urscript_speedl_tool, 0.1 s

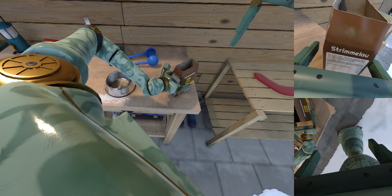R 241 135 214, 0 100 0, 67 0 -75, 110. L 182 453 449, 78 31 54, 57 0 -82, 104. Camera 1432, 0 81 58, 100 0 0

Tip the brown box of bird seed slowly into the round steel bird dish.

speedl(in_tool([0.000, 0.000, 0.000, 0.00, 0.00, 0.00]), a=5) # right
rq_move(0) # right
speedl(in_tool([0.005, -0.008, 0.005, -0.02, -0.05, -0.02]), a=5) # left
rq_move(21) # left
